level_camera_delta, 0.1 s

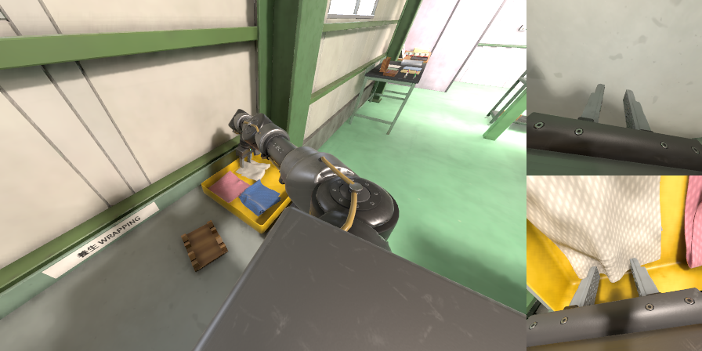R -97 597 768, -11 99 7, -62 -1 -79, 48. L -497 442 -229, -1 100 0, -87 0 -50, 31. Base. Head -58 42. Camera 624, 0 67 74, 100 0 0

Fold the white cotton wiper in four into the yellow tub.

R500498500500500500504 L500500500
